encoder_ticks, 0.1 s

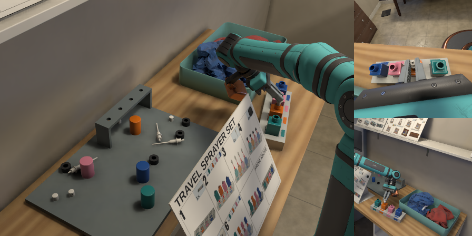R joints 29 4 109 -42 95 -54, 446 -387 130, -65 -40 -64, -53 85 0, 12. Base. Camera 78 595 824, 48 -61 -63, -75 -65 5
2381,2089,3293,1568,3127,1432,12,0,0,2048

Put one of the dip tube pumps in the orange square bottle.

2381,2093,3302,1570,3117,1441,8,0,0,2048
